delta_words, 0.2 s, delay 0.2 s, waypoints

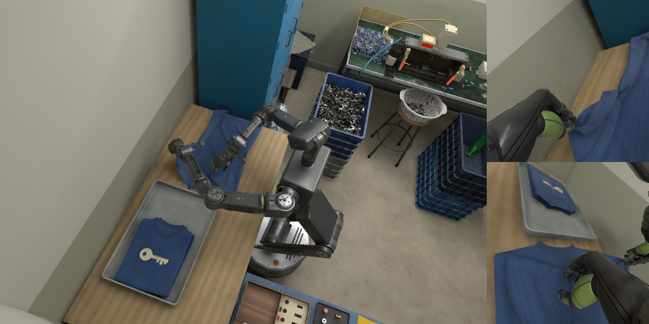R 22 1615 957, 0 100 0, -88 0 -48, 24, tips 15 27 124, 21 66 125, 4 66 125, -13 67 122, -28 69 109. L -217 1558 1039, -8 99 13, 51 16 -85, 0, tips 15 -40 125, 22 -51 126, 3 -50 126, -13 -47 122, -28 -49 109. Base. Camera 2490, 8 84 53, 100 -9 0

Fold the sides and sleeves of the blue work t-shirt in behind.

R left 33 down 12 near 8 ccw 7 open 1t500500500i500500500m500500500r500500500l500500500 L left 15 down 7 away 1 tipaway 1 cw 5t505464481i496521490m501510494r500499500l500499500 B500500500
